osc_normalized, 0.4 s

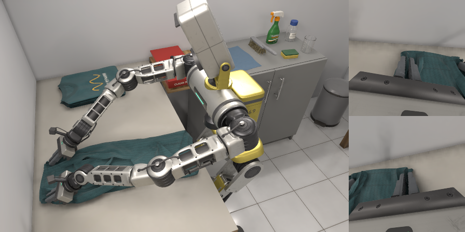R 728 -136 801, 75 6 -65, 5 -100 -4, 9. L 743 44 800, 76 -20 -62, -23 -97 3, 10. Base. Camera 474 741 1748, -24 -69 -68, -94 34 -1

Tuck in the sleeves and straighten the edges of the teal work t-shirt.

[-0.005, 0.044, 0.002, 0.001, -0.004, 0.002, 0.93, -0.013, -0.046, -0.002, 0.000, 0.000, 0.000, 0.90, 0.000, 0.000, 0.000]
